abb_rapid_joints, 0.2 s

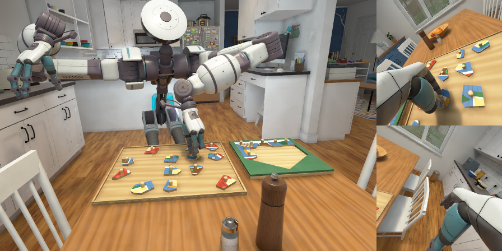R joints 119 99 -56 129 -105 94 -119, 520 -537 312, 0 0 -100, 82 -57 0, 119, tips 21 -14 152, 30 130 154, 6 130 155. L joints 139 26 -115 121 54 -79 112, 667 -21 41, 0 1 -100, -99 -15 0, 2, tips 21 -42 153, 24 -73 155, 8 -54 92. Torso joints 290. Base. Camera 1424 -269 407, -91 28 -31, 30 95 -4
T_ROB_R: MoveAbsJ [119.1,99.5,-56.1,129.3,-104.9,93.6,-118.9], vmax, fine, tool0;
T_ROB_R: g_MoveTo 119.0;
T_ROB_R: Set_thumb [21.3,-13.6,151.9];
T_ROB_R: Set_index [29.9,129.6,153.6];
T_ROB_R: Set_middle [5.8,130.3,154.5];
T_ROB_L: MoveAbsJ [138.5,26.1,-114.7,121.4,53.5,-79.1,111.9], vmax, fine, tool0;
T_ROB_L: g_MoveTo 1.6;
T_ROB_L: Set_thumb [21.2,-41.5,153.2];
T_ROB_L: Set_index [24.0,-72.6,154.9];
T_ROB_L: Set_middle [8.1,-54.4,92.4];
Set_torso [289.5];
Set_base [0.0,0.0,0.0];

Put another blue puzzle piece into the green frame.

T_ROB_R: MoveAbsJ [119.0,99.5,-56.3,129.4,-105.1,93.4,-118.8], vmax, fine, tool0;
T_ROB_R: Set_thumb [21.2,-13.5,151.9];
T_ROB_R: Set_index [30.0,129.5,153.6];
T_ROB_L: MoveAbsJ [140.8,27.2,-113.9,122.2,55.7,-78.3,109.4], vmax, fine, tool0;
T_ROB_L: g_MoveTo 0.0;
T_ROB_L: Set_thumb [22.2,-50.5,151.2];
T_ROB_L: Set_index [25.0,-68.6,152.9];
T_ROB_L: Set_middle [8.1,-54.4,89.4];
Set_torso [291.8];
Set_base [0.2,0.1,0.0];
